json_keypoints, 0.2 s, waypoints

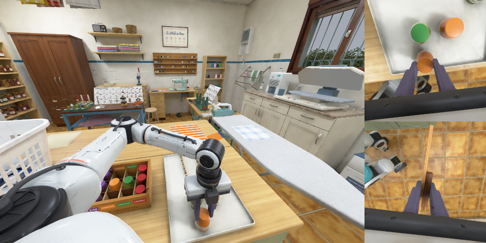R 339 -300 296, 0 -1 -100, 73 -69 0, 19. L 361 193 78, 0 0 -100, 84 -55 0, 38. Base. Head 46 25. Camera 135 66 541, 63 65 -42, 72 -70 0
{"right": {"points": [339.0, -299.3, 416.0, 324.8, -286.5, 296.0, 353.3, -313.4, 296.1]}, "left": {"points": [361.3, 193.3, 198.4, 385.9, 177.1, 78.4, 337.0, 209.0, 78.3]}, "base": [0.0, 0.0, 0.000], "head": [0.798, 0.429]}

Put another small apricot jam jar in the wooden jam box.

{"right": {"points": [338.6, -299.4, 416.4, 331.4, -293.2, 296.4, 345.9, -307.0, 296.5]}, "left": {"points": [361.3, 193.3, 232.4, 369.8, 187.6, 112.4, 353.1, 198.5, 112.3]}, "head": [0.795, 0.430]}
